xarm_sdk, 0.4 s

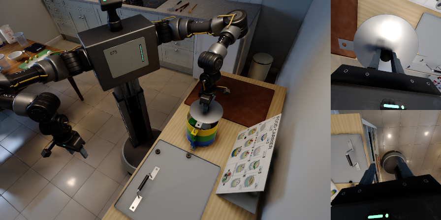R 404 -395 292, 0 0 -100, -76 -66 0, 60. L 474 258 250, 1 1 -100, 52 -85 0, 29. Base. Camera 978 -227 1013, -60 29 -75, 50 86 -7
right.set_servo_cartesian([403.9, -395.4, 292.0, -180.0, -0.1, -49.0])
right.set_gripper_position(467)
left.set_servo_cartesian([474.4, 258.4, 250.1, -179.8, -0.5, 31.6])
left.set_gripper_position(222)
base.move(0.0, 0.0, 0.0)

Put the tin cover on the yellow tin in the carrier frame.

right.set_servo_cartesian([403.7, -394.9, 292.2, -180.0, -0.1, -49.0])
left.set_servo_cartesian([470.0, 243.6, 237.5, -180.1, 0.1, 29.2])
left.set_gripper_position(2)
